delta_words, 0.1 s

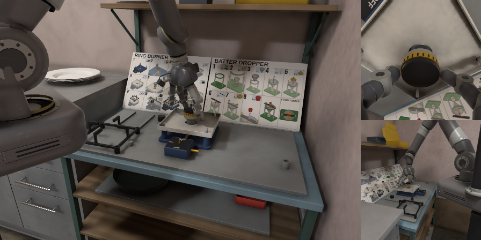R 44 321 879, 24 96 12, -48 1 88, 60, tips 0 -43 176, 30 105 172, 0 40 177, -30 97 175. Base. Camera 1231, 1 39 92, 100 -2 0

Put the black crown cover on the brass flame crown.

R right 0 open 12t500495500i500515489m500505500r500517490 B500500500
